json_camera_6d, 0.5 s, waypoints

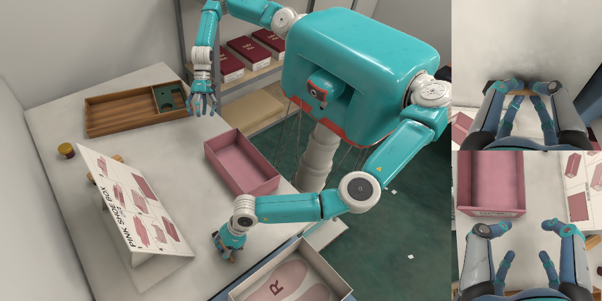R -95 -147 1138, -3 98 22, -99 -6 16, 67, tips 0 -40 123, 40 0 123, 0 40 123, -39 0 123. L -1 315 936, -26 70 66, 95 29 7, 16, tips 0 14 122, 15 0 123, 0 -15 124, -16 0 124. Base. Camera 927, 0 -66 -75
{"right": {"position": [-0.095, -0.147, 1.138], "rotation": [-0.170, 0.209, -0.963, -0.985, -0.065, 0.160], "gripper": 0.067, "thumb": [0.000, -0.040, 0.123], "index": [0.040, 0.000, 0.123], "middle": [0.000, 0.040, 0.123], "ring": [-0.039, 0.000, 0.123]}, "left": {"position": [-0.001, 0.315, 0.936], "rotation": [0.143, -0.652, 0.744, 0.955, 0.289, 0.070], "gripper": 0.016, "thumb": [0.000, 0.014, 0.122], "index": [0.015, 0.000, 0.123], "middle": [0.000, -0.015, 0.124], "ring": [-0.016, 0.000, 0.124]}, "base": [0.000, 0.000, 0.000]}

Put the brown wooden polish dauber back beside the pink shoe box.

{"right": {"position": [-0.095, -0.146, 1.137], "rotation": [-0.170, 0.209, -0.963, -0.985, -0.065, 0.160], "gripper": 0.067, "thumb": [0.000, -0.040, 0.123], "index": [0.040, 0.000, 0.123], "middle": [0.000, 0.040, 0.123], "ring": [-0.040, 0.000, 0.124]}, "left": {"position": [0.027, 0.277, 0.923], "rotation": [0.142, -0.654, 0.743, 0.955, 0.289, 0.072], "gripper": 0.001, "thumb": [0.000, 0.005, 0.118], "index": [0.002, 0.000, 0.115], "middle": [0.000, 0.002, 0.115], "ring": [0.000, 0.000, 0.115]}, "base": [0.000, 0.000, 0.000]}
